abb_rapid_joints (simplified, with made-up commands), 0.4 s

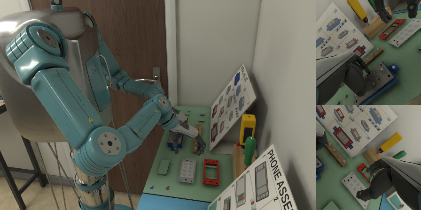R joints 37 35 -68 109 10 -79 73, 432 -141 86, 0 0 -100, 100 -8 0, 64, tips 15 7 124, 21 86 125, 4 86 125. L joints 19 15 -51 96 -1 -65 42, 422 45 33, 1 -1 -100, -97 24 -2, 3, tips 18 -34 106, 19 -58 108, 6 -44 65. Torso joints 459. Base. Camera 328 -820 624, 1 89 -45, 100 -4 -6
T_ROB_R: MoveAbsJ [36.9,34.9,-68.1,109.2,9.7,-78.6,73.3], v10, fine, tool0;
T_ROB_R: g_MoveTo 64.2;
T_ROB_R: Set_thumb [15.2,7.0,124.5];
T_ROB_R: Set_index [21.3,86.2,125.4];
T_ROB_R: Set_middle [3.9,86.3,125.3];
T_ROB_L: MoveAbsJ [19.2,15.2,-51.4,95.9,-1.4,-64.8,41.8], v10, fine, tool0;
T_ROB_L: g_MoveTo 2.6;
T_ROB_L: Set_thumb [17.8,-33.6,106.2];
T_ROB_L: Set_index [18.8,-58.2,108.5];
T_ROB_L: Set_middle [6.4,-44.3,64.8];
Set_torso [458.7];
Set_base [0.0,0.0,0.0];

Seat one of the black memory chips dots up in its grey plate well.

T_ROB_R: Set_thumb [15.2,6.4,124.5];
T_ROB_R: Set_index [21.3,86.4,125.4];
T_ROB_R: Set_middle [3.9,85.8,125.3];
T_ROB_L: MoveAbsJ [18.7,15.2,-51.5,94.6,-2.0,-63.0,42.0], v20, fine, tool0;
T_ROB_L: g_MoveTo 0.4;
T_ROB_L: Set_thumb [17.7,-36.1,105.0];
T_ROB_L: Set_index [19.3,-54.4,106.6];
T_ROB_L: Set_middle [6.5,-44.4,64.8];
